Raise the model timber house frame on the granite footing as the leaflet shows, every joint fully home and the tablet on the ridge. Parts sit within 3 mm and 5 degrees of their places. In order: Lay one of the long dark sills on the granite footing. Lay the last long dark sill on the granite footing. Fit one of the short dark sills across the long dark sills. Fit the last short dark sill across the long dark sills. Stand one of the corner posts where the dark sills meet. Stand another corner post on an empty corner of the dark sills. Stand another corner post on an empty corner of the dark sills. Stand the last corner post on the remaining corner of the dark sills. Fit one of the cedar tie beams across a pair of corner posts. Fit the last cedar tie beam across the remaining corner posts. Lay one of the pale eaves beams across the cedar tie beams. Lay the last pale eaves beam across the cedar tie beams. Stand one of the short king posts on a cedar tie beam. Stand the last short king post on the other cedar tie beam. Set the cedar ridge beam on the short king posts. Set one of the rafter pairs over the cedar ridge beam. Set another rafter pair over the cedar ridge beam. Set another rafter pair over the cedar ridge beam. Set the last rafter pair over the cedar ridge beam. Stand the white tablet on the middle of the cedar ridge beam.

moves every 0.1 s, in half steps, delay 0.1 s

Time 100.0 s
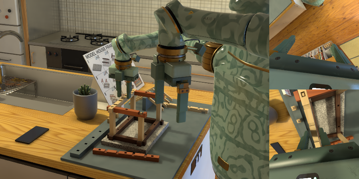C520 R489633608502600506590501457031e548581647 L519585456500600500535500406110e574533410

R575492564503546497500
R583500571504550495500
R586502575502552494500e597506508
R584508574502552494500e601506502
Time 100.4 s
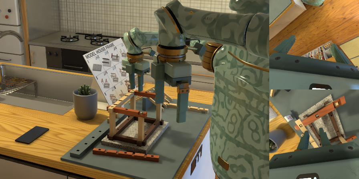C520 R503630620505600507573501432031e565582650 L519585457500600500535500406110e574533410

R583522571502552494500e597506496
R580534568503550492500e588508491
R577542565502548494500e586514486
R576550563500546494500e576518482
